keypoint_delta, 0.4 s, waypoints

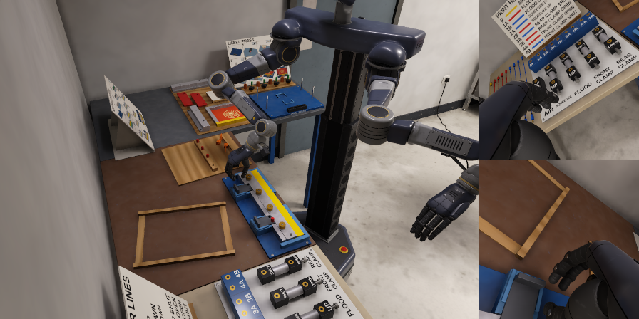R -15 919 1110, 0 100 -1, -98 0 -19, 23, tips 15 28 124, 24 66 125, 6 66 125, -10 41 66, -21 39 60. L 530 740 676, 0 100 1, 91 0 42, 96, tips 15 12 123, 21 -106 124, 4 -106 125, -13 -107 122, -28 -104 102. Base. Camera 1014, -1 60 80, 100 1 0

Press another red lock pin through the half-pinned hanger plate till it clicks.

R422499619496499483507499518t501500500i499499501m500499500l500500500 L500500500499499500499499500 B500500500
